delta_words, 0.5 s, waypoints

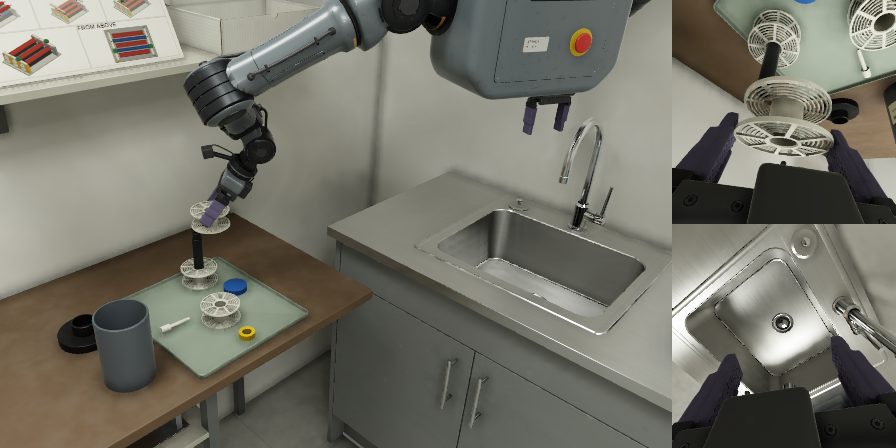R 587 517 1561, 0 100 0, 93 0 37, 94. L -274 658 1273, -57 82 -1, 2 0 -100, 91. Base. Camera 888, 2 47 88, 100 -4 0

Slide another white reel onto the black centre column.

R right 0 L left 45 down 27 away 29 tipaway 0 close 6
